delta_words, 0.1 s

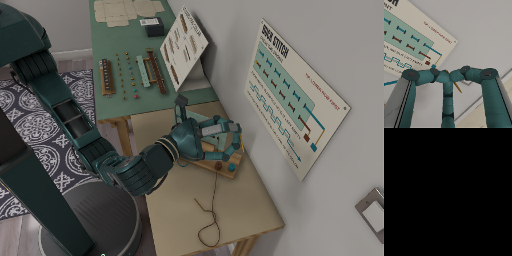R 127 439 392, 98 -11 17, 16 -11 -98, 0, tips 0 -5 138, 10 6 137, -6 3 138. Base. Camera 889, 3 74 67, 100 -4 0

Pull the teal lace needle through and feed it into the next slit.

R left 13 up 57 near 33 tipnear 8 cw 7 tipright 6 open 6t500515488i482490484m519490482 B500500500
